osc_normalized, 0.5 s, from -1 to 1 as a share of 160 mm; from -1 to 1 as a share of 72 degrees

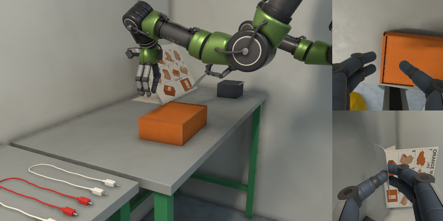R 500 -290 184, 87 -7 -49, 49 -3 87, 0, tips 0 -6 144, 12 6 146, -12 5 147. L 596 97 173, 2 4 -100, -4 -100 -5, 37, tips 0 28 145, 12 -26 146, -12 -26 147. Base. Camera 153 983 387, 38 -88 -28, -92 -40 -1

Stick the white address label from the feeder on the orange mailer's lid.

[0.017, 0.772, 0.001, 0.003, 0.005, 0.008, 1.00, 0.000, -0.007, 0.006, 0.000, 0.000, 0.000, 0.000, 0.000, 0.000, 0.000, 0.000, 0.000, 0.000, 0.000, 0.000, 0.42, 0.000, 0.000, 0.000, 0.000, 0.000, 0.000, 0.000, 0.000, 0.000, 0.000, 0.000, 0.000]
